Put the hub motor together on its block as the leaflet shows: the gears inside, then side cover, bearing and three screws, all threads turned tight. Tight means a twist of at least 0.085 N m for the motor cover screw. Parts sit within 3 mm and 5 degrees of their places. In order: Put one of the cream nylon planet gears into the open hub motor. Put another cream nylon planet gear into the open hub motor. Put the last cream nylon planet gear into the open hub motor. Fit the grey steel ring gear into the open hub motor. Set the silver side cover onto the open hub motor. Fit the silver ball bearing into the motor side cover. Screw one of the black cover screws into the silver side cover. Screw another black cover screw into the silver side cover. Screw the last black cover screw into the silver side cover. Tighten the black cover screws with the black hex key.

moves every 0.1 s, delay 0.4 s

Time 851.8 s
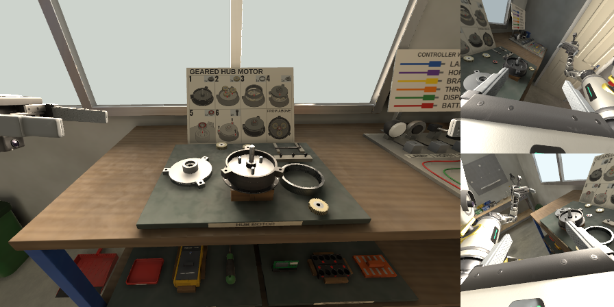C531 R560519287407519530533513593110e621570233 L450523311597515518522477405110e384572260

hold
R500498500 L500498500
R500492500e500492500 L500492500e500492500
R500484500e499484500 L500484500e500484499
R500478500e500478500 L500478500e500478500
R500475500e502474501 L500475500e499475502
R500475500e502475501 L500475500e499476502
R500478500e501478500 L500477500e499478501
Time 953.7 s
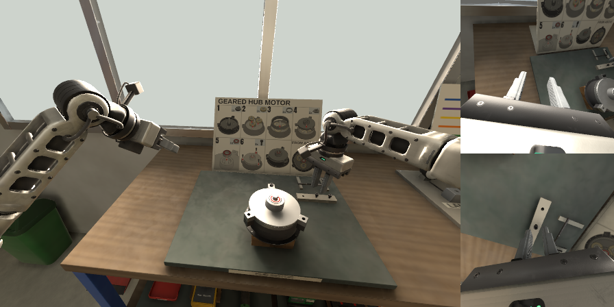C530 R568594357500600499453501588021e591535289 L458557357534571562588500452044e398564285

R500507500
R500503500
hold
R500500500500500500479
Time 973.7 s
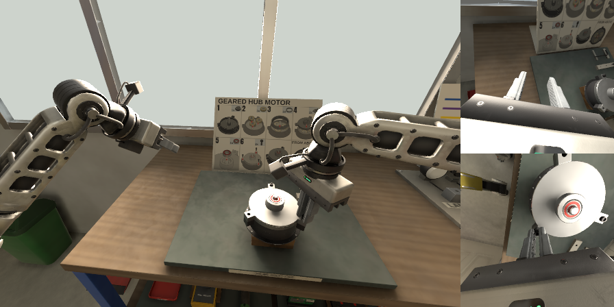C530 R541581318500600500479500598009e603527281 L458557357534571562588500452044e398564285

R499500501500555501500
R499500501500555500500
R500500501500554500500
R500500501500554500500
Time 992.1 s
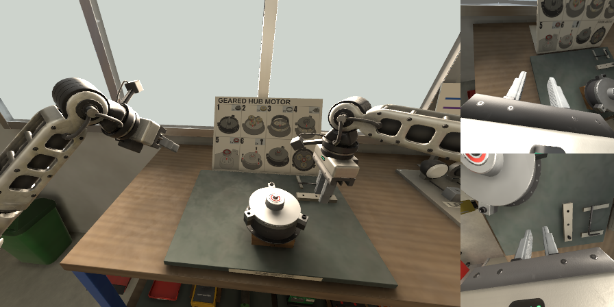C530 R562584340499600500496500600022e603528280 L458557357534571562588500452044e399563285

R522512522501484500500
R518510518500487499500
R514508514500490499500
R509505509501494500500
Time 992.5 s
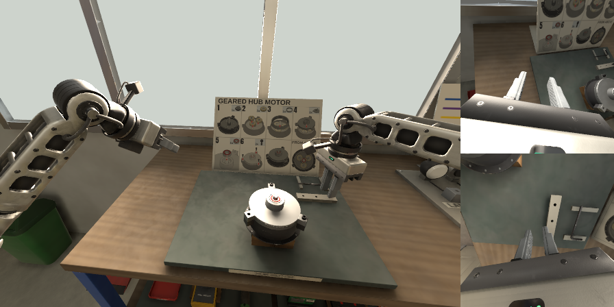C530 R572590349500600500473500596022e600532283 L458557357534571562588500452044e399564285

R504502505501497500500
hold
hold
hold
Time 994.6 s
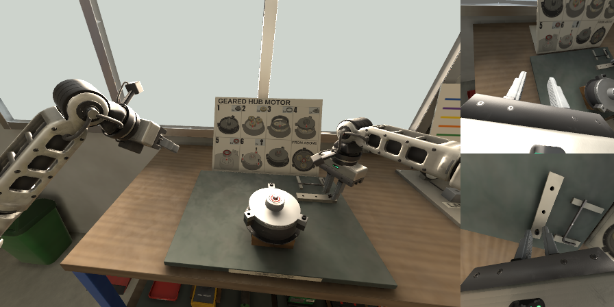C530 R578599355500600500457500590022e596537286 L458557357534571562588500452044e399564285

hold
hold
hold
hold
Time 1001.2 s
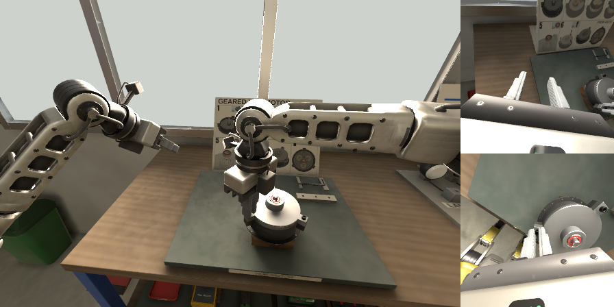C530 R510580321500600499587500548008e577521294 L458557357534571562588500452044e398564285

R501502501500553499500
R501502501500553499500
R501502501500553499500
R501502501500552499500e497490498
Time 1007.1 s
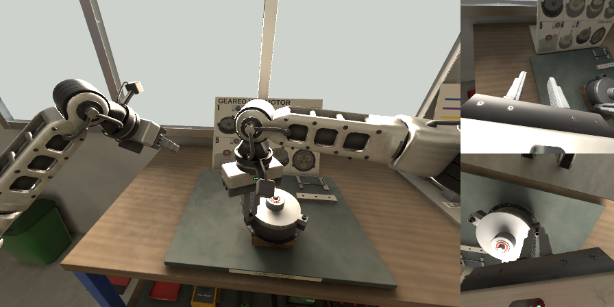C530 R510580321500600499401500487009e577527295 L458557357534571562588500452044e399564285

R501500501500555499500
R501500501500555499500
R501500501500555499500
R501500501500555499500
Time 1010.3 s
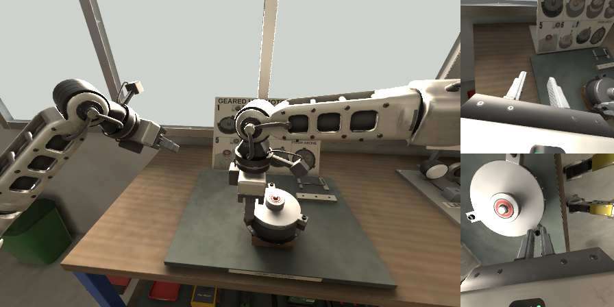C530 R510580321500600499501499400014e575514292 L458557357534571562588500452044e399564285

R500500500499445501500
R500500500500445500500
R500500500500446500500
R500500499500446501500
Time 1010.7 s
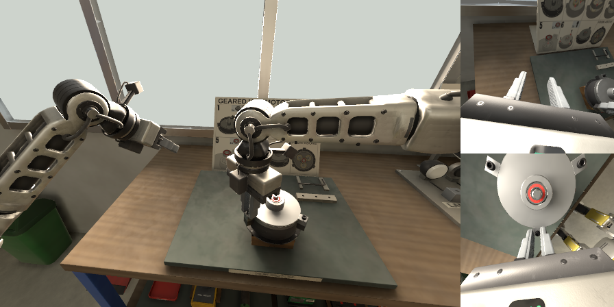C530 R511580321500600499574499433014e576518293 L458557357534571562588500452044e399564285

R500500500500446501500
R500500500500446500500
R500500500500446500500e501502500
R500500500500445501500
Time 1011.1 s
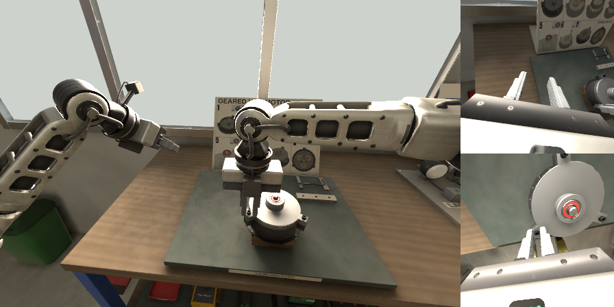C530 R511580321500600499598500521014e577521294 L458557357534571562588500452044e399564285

R500500500500445501500
R500501500500446500500
R500500500500446500500
R500500500499446501500
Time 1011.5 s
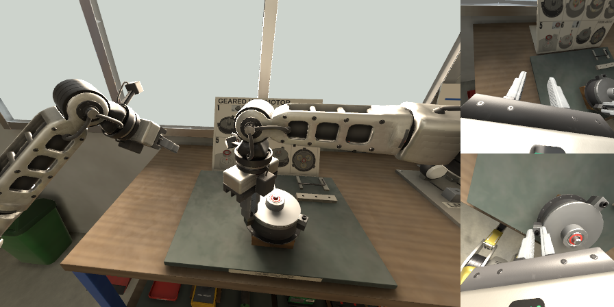C530 R511580321500600499559500581014e577523294 L458557357534571562588500452044e399564285

R500500501499446501500
R500500501500446500500
R500500500500445500500
R500500499500445501500e500500500
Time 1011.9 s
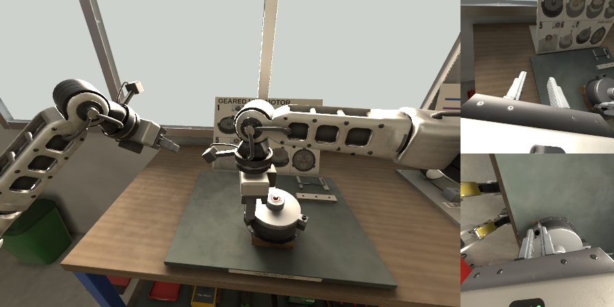C530 R510580321500600499480501598014e577525294 L458557357534571562588500452044e399564285

R500500500500446501500
R500500500500446501500
R500500500500446500500
R500500500500446500500
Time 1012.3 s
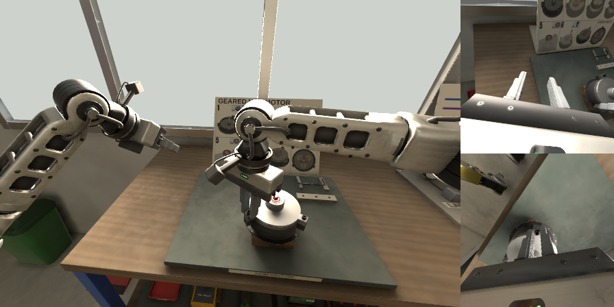C530 R511581321500600499414501551014e577526294 L458557357534571562588500452044e399564285

R500500500500449500500
R500500500500468500500
hold
hold
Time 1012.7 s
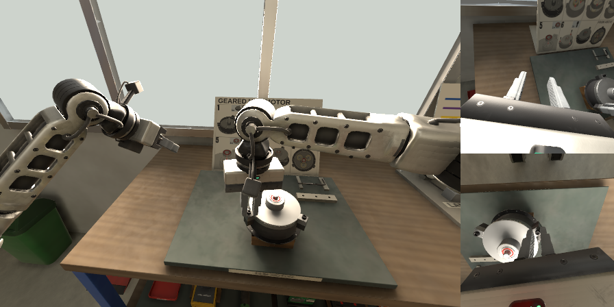C530 R511580321500600499408500461014e577528295 L458557357534571562588500452044e399564285

R500500500500500500486
hold
hold
hold
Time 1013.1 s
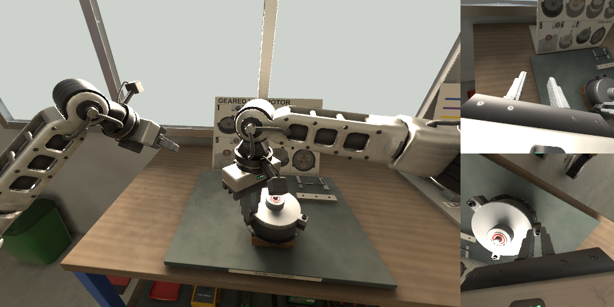C530 R510580321500600499417500445014e577528295 L458557357534571562588500452044e399564285

R501500501500504500500
R501500501500524500500
R501500501500544499500
R501500501500553499500
R501500501500555499500
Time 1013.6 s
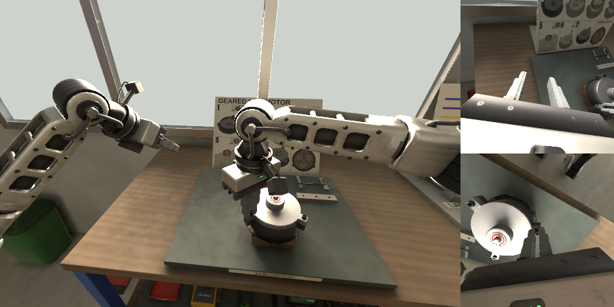C530 R510580321500600499416500445009e577528295 L458557357534571562588500452044e399564285

R501500501501555499500e501493499
R501500501501555499500
R501500501500555499500
R500500501500555499500
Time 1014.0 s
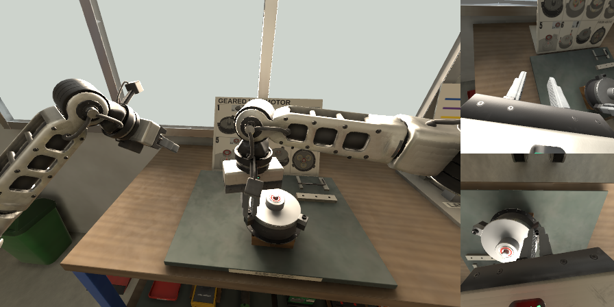C530 R510580321500600499400500507009e577528295 L458557357534571562588500452044e399564285

R500500501501556499500
R500500501501556499500
R500500501500555499500
R500500501500555499500
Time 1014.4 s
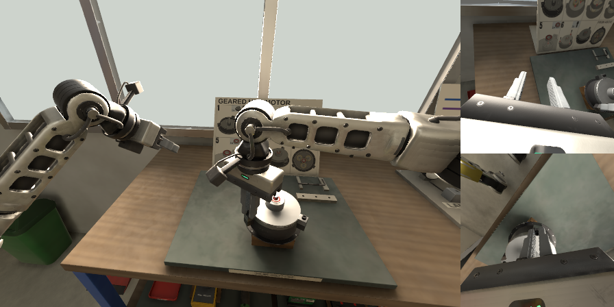C530 R510581321500600498447501585009e577526295 L458557357534571562588500452044e399564285

R500500501501555499500e499492499
R500500501501555499500
R500500501501555500500
R500500501501555500500
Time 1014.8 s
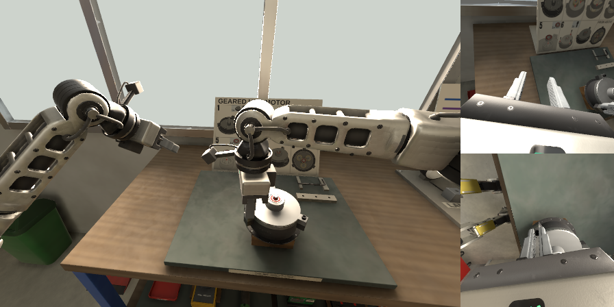C530 R510581321500600498517501598009e577525294 L458557357534571562588500452044e398564285

R500500501500555499500
R500500501500555499500
R501500501501554499500
R501500501501554499500e499490498
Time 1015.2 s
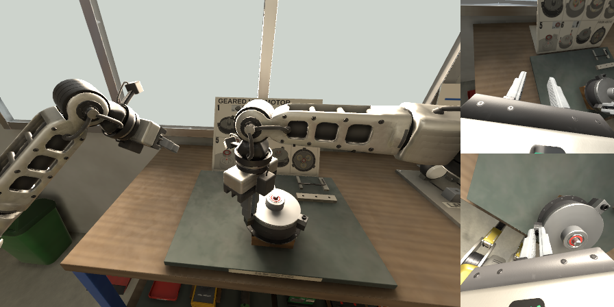C530 R510580321500600499585501553009e577522294 L458557357534571562588500452044e399564285

R501500501500555499500
R501500501500555499500
R501499501500555499500
R501499501500555499500
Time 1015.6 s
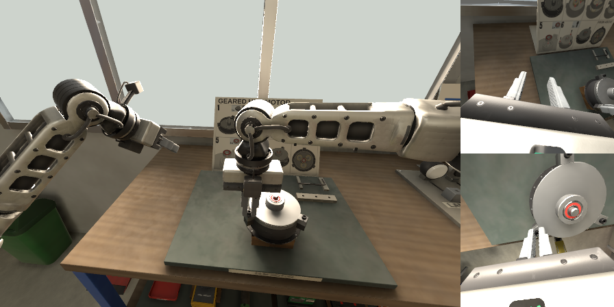C530 R510581321500600499596500473009e577519293 L458557357534571562588500452044e399564285

R501499501500555499500
R501499501500551499510
R501499501500532499505
R500500500500511499500
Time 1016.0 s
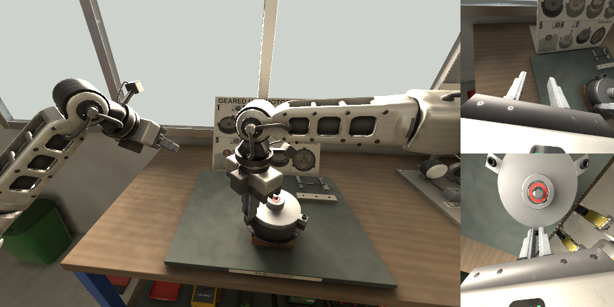C530 R510580321499600499544499410009e576516293 L458557357534571562588500452044e399564285

hold
hold
hold
R500499500500478500500
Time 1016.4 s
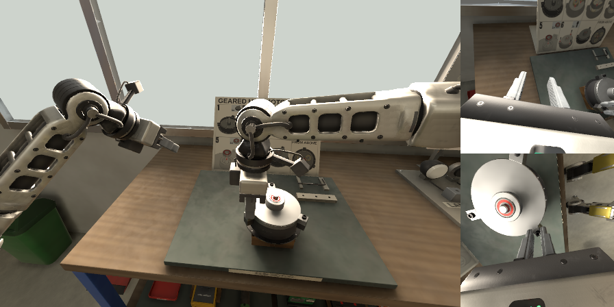C530 R511580321500600499486499401014e576514292 L458557357534571562588500452044e399564285

R500499500500457500500
R500500500500450501500
R500501500500450501500
R500500500500450500500
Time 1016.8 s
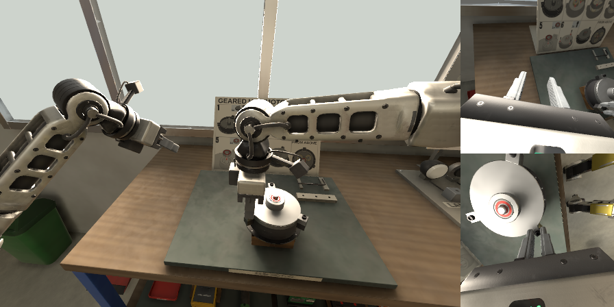C530 R510580321500600499500499400014e575514293 L458557357534571562588500452044e399564285

R500500500500449500500
R500500500500449501500
R501501500500450500500
R500500500500450500500e499502501
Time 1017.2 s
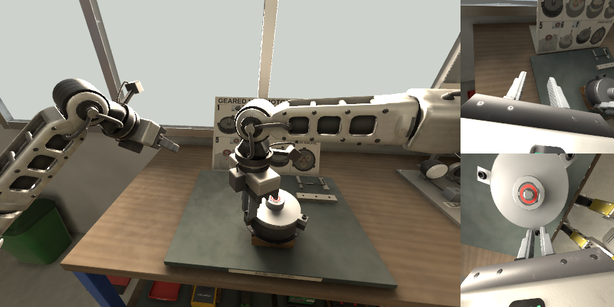C530 R511580321500600499562499421014e576518293 L458557357534571562588500452044e399564285

R499500500500449500500
R500500500500449501500
R500500500500449501500
R500500500500450500500
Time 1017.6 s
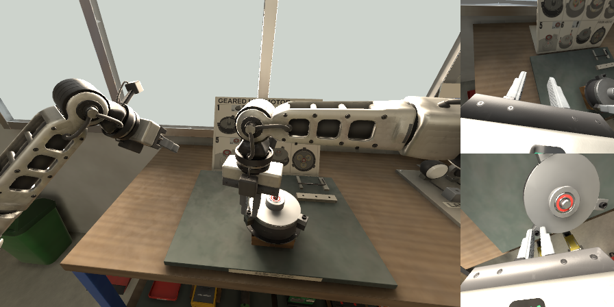C530 R511580321500600499599500487014e577520294 L458557357534571562588500452044e399564285

R500500500500450500500
R500500500500449501500
R501500500499449501500
R500500500500450500500
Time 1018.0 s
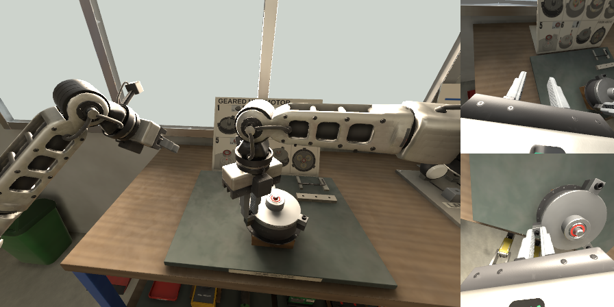C530 R511580321500600499573500568014e577523294 L458557357534571562588500452044e399564285

R499500500500450500500
R500500500500449500500
R500500500500450501500
R500500500500450501500e500500500
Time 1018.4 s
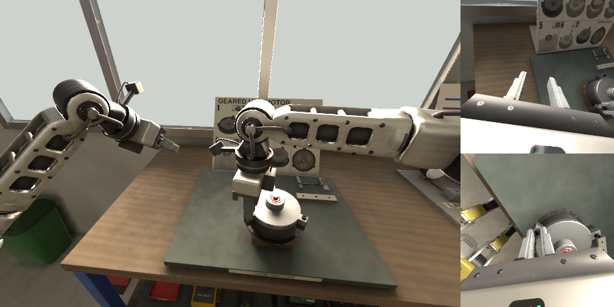C530 R511580321500600499514501599014e577525294 L458557357534571562588500452044e398564285

R500500500500449500500
R500500500500449500500
R500500500500450500500
R500500500500450500500
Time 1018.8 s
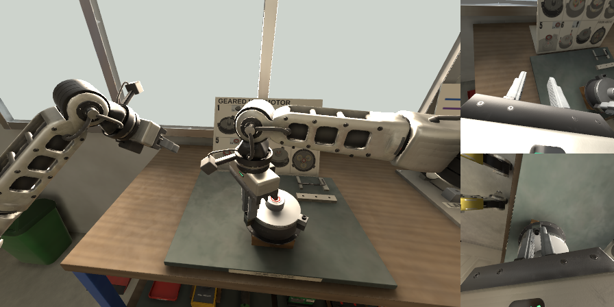C530 R510580321500600499441501581014e577526294 L458557357534571562588500452044e399564285

R500500500499449500500
R500500500499449501500
R500500500500453501500
R500500500500471500500
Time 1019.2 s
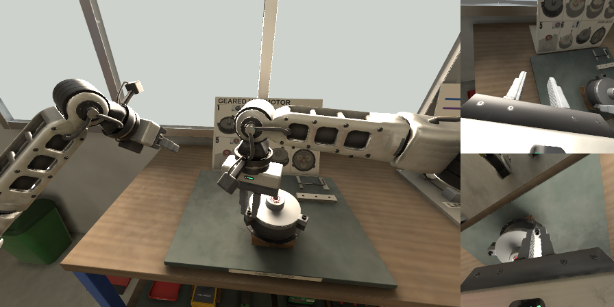C530 R510580321500600500401500516014e577527295 L458557357534571562588500452044e399564285

hold
R500501500500499500500
R500501500500500500486
R500500500
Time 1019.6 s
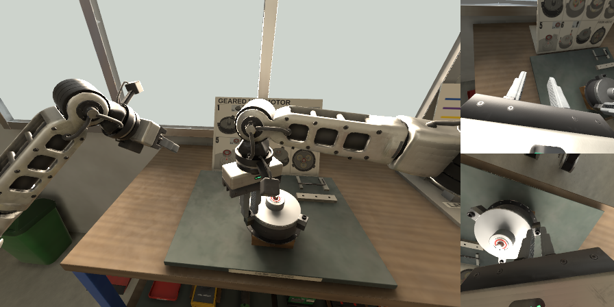C530 R511580321500600499415500447014e577529295 L458557357534571562588500452044e399564285

hold
hold
R501500500500504500500
R501500500500523500500
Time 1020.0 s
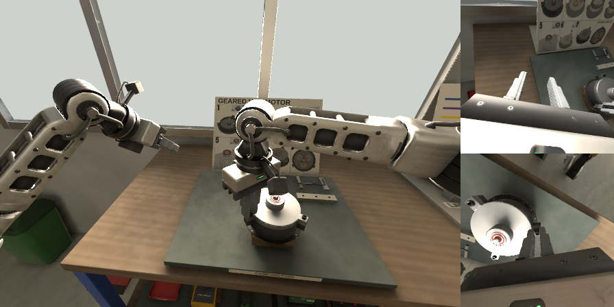C530 R510580321500600499417499444009e577529295 L458557357534571562588500452044e399564285

R501500500500544499500
R501500500500553499500e499495500
R501500500500554499500
R500500500501554499500
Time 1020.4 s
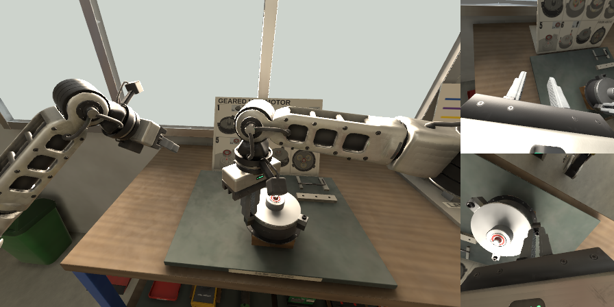C530 R510580321500600499409499458009e577529295 L458557357534571562588500452044e399564285

R500500500501555499500
R500499500500555499500
R500499500500554500500
R500499500500554500500e500492499
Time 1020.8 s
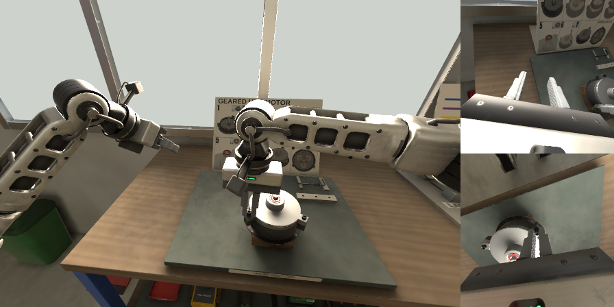C530 R510581321500600499407500537009e577527295 L458557357534571562588500452044e399564285

R500499501500555499500
R500499501500555499500
R500499501501554499500
R500499501501554500500
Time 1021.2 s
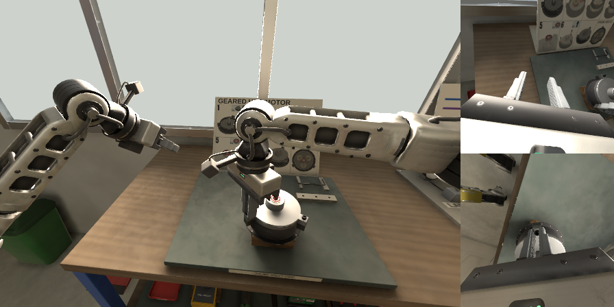C530 R510581321500600499466501594009e577525294 L458557357534571562588500452044e399564285

R500499501501554500500
R500499501500555499500
R500499501500555499500
R500499501501554499500
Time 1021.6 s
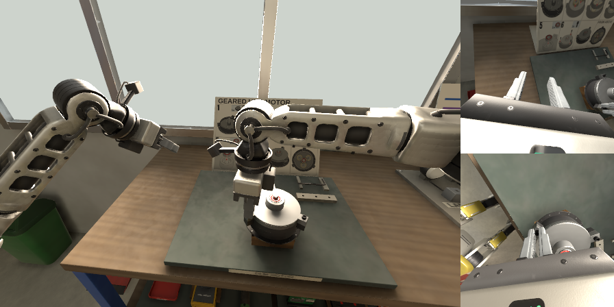C530 R510581321500600499547501588009e577523294 L458557357534571562588500452044e398564285

R500499501501554499500
R500499501501555499500
R501499501501555499500e499489498
R501499501500554499500
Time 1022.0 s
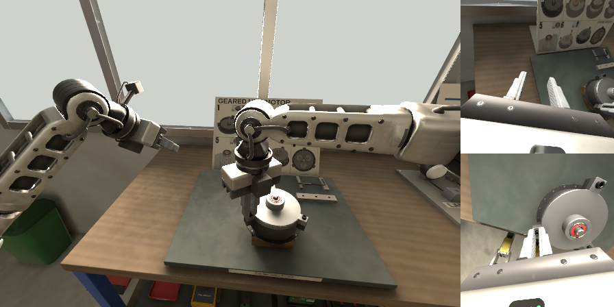C530 R510581321500600499599500514009e577522294 L458557357534571562588500452044e399564285

R501499501500554499500
R501499501501554499500
R501499501501555499500
R501499501500555499500
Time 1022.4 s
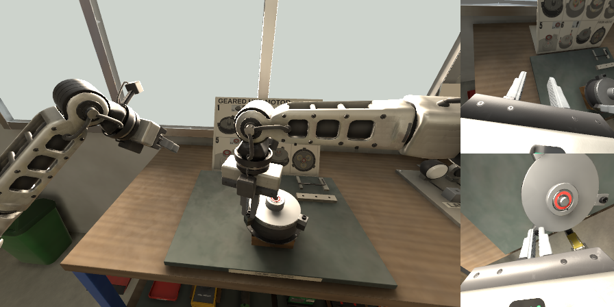C530 R510581321500600499583499445009e576518293 L458557357534571562588500452044e399564285

R501499501500550499510
R501499501500531499505
hold
R500500499500501500500
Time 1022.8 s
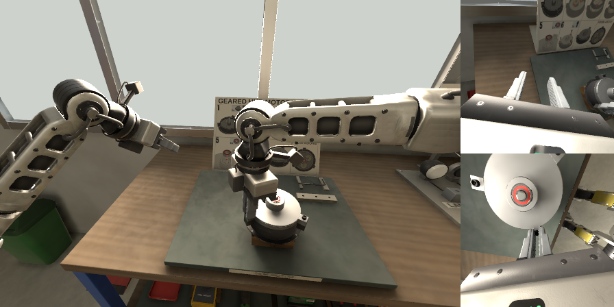C530 R510581321500600499514499401009e576516293 L458557357534571562588500452044e399564285

R499500499500500500500
hold
R500500500
hold
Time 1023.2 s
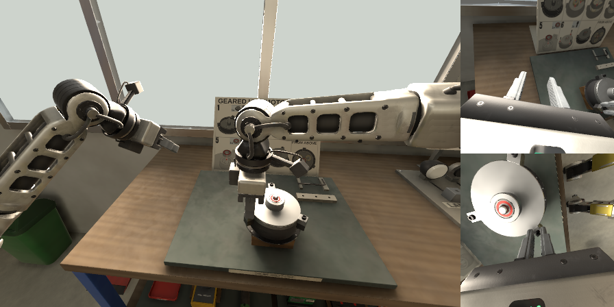C530 R511580321500600499487499401014e576514293 L458557357534571562588500452044e398564285

hold
R500500500500477500500
R500500500500454500500
R500500500500447500500
R500500500500446501500
R500501500500445501500
